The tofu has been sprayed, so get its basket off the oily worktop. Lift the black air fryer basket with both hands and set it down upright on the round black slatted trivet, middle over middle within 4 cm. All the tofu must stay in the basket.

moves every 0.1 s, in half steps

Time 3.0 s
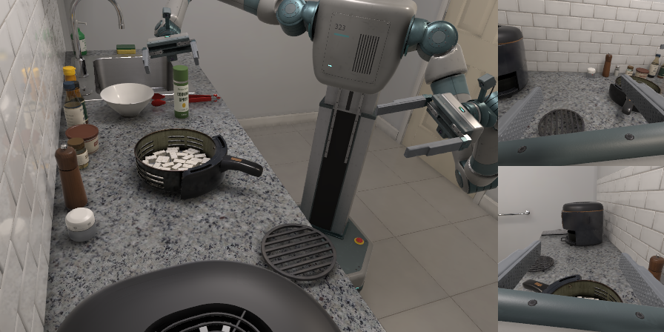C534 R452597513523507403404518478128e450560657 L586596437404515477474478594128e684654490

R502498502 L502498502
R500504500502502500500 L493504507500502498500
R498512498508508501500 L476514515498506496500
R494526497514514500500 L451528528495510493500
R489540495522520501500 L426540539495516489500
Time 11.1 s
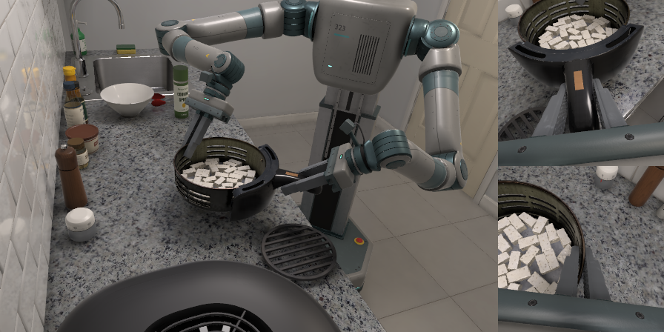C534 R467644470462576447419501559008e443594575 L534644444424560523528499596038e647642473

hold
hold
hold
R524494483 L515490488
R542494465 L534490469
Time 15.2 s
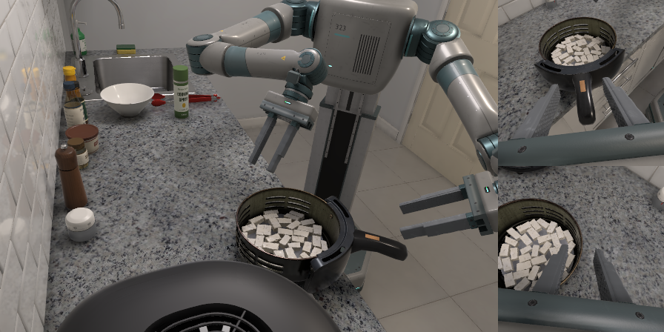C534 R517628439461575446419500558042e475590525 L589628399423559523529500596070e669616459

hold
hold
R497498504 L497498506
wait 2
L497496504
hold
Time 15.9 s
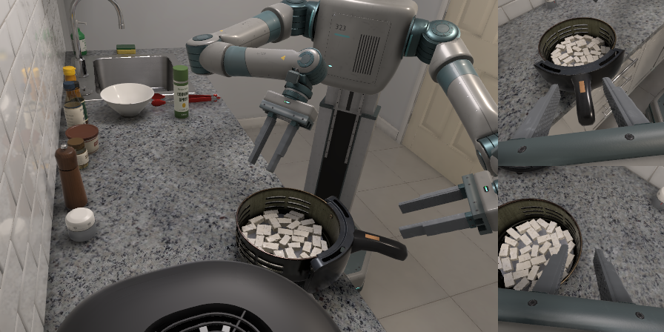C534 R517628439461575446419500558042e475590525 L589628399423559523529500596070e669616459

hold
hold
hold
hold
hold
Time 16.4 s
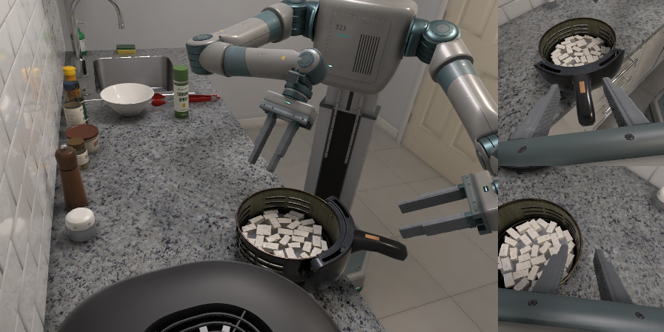C534 R517628439461575446419500558042e475590525 L589628399423559523529500596070e669616459

done
